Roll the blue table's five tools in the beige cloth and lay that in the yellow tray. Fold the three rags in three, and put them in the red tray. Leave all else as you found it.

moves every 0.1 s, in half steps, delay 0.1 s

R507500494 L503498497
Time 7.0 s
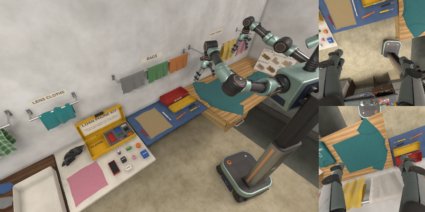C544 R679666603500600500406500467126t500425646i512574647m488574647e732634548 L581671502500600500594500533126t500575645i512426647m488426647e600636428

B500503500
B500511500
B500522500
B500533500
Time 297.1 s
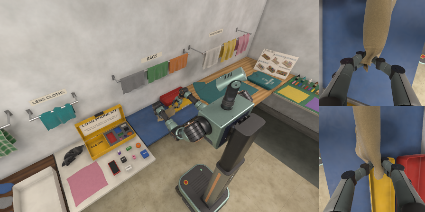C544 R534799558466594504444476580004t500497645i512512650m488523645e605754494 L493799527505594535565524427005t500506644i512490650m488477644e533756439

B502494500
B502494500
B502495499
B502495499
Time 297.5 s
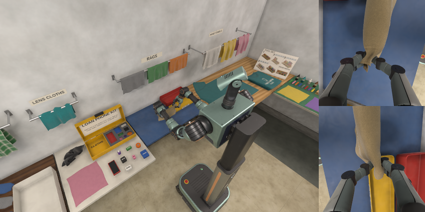C544 R536800560466594504444477580004t500497645i512512650m488523645e607754496 L495800529505594535564523427005t500506644i512490650m488477644e534756441

B501495499
B501495500
B501495500
B502495500
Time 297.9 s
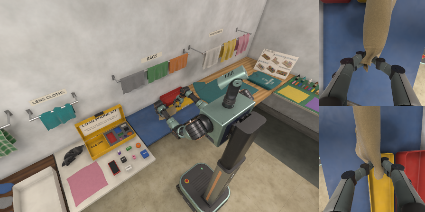C544 R538799561466594504444476580004t500497645i512512650m488523645e608754498 L497799531505594535564524427005t500506644i512490650m488477644e535756443

B502496500
B501496500
B501496499
B501497499
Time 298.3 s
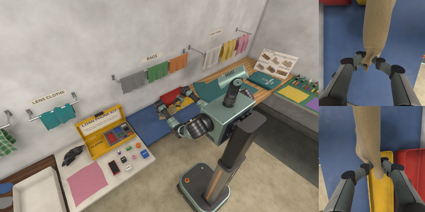C544 R539799563466594504444476580004t500497645i512512650m488523645e609754500 L498799533505594535564524427005t500506644i512490650m488477644e537756444

B501498500
B500498500
B500497500
hold
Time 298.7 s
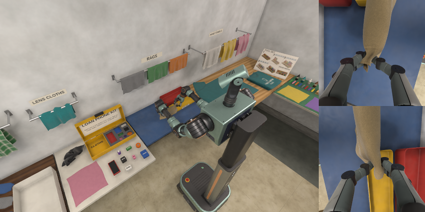C544 R540799564467594504444476580004t500497645i512512650m488523645e610754500 L499799533505594535564524427005t500506644i512490650m488477644e537756445

B501499500
hold
hold
B500499500
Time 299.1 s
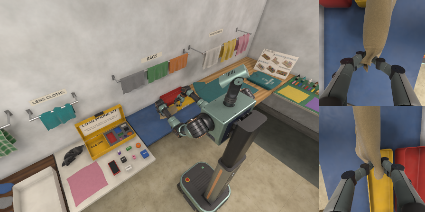C544 R540800564467594504444477580004t500497645i512512650m488523645e610754501 L499800534505594535564523427005t500506644i512490650m488477644e537756446

hold
hold
B500499500
B501498500
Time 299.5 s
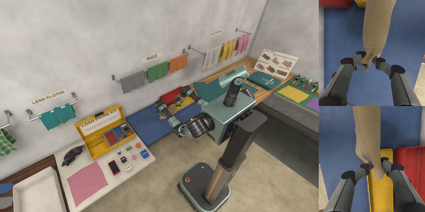C544 R540799564466594504444476580004t500497645i512512650m488523645e610754501 L499799534505594535564524427005t500506644i512490650m488477644e538756446

B501497500
hold
B501497500
B501497499
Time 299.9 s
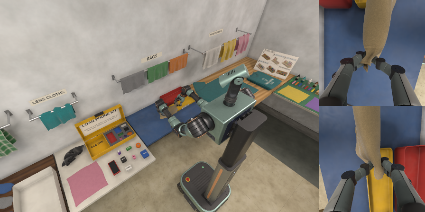C544 R541799566466594505444476580004t500497645i512512650m488523645e611754502 L500799535505594535564524427005t500506644i512490650m488477644e538756447

B501496499
B501496500
B501496500
B501496500
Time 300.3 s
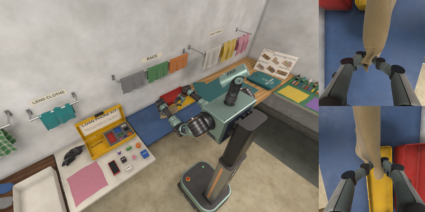C544 R542799567466594504445476580004t500497645i512512650m488523645e612754503 L501799536505594535564524427005t500506644i512490650m488477644e539756448

B501495499
B502495500
B502495500
B502495500
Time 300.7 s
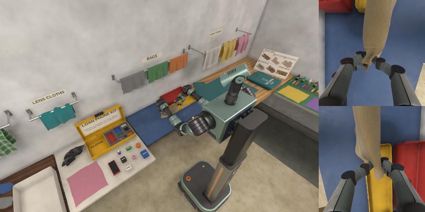C544 R543799569466594505445476580004t500497645i512512650m488523645e613754505 L502799538505594535564524427005t500506644i512490650m488477644e541756450

B501494499
B501495499
B502495499
B502495500
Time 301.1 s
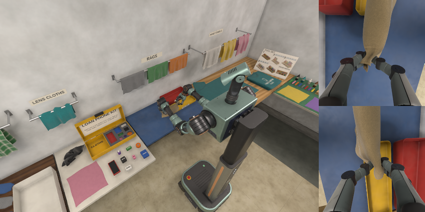C544 R545799570466594505445476580004t500497645i512512650m488523645e615754507 L504799540505594535564524427005t500506644i512490650m488477644e542756452

B502494500
B501494500
B502495499
B501495499
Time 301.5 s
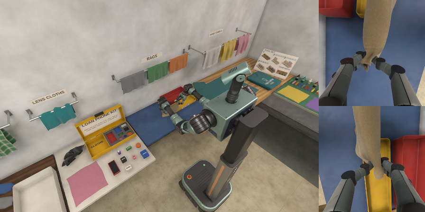C544 R547799573466594505445476580004t500497645i512512650m488523645e617754509 L505799542505594535564524427005t500506644i512490650m488477644e544756454

B501495500
B501495500
B502496500
B502496499
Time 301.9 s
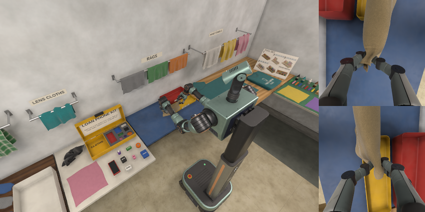C544 R548799574466594505445476580004t500497645i512512650m488523645e618754510 L507799544505594535564524427005t500506644i512490650m488477644e545756456

B501496500
B501496500
B501497500
B501497499
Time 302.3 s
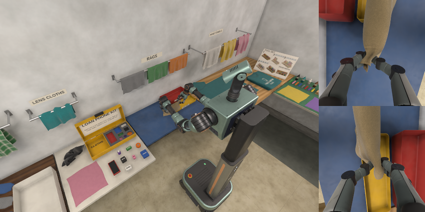C544 R549799576466594505445476580004t500497645i512512650m488523645e619754511 L508799545505594535564524427005t500506644i512490650m488477644e546756457

hold
B501498500
B501498500
hold
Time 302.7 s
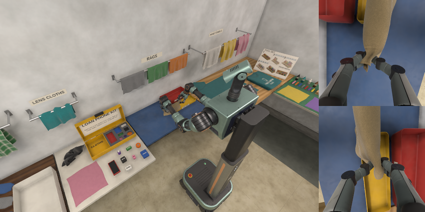C544 R550799576467594505445476580004t500497645i512512650m488523645e620754512 L508799546506594535564524427005t500506644i512490650m488477644e547756458

hold
hold
B500499500
hold
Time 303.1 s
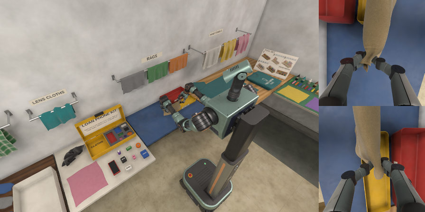C544 R550799577467594505445476580004t500497645i512512650m488523645e620754512 L509799546506594535564524427005t500506644i512490650m488477644e547756458

hold
B500499500
B500498500
B501498500
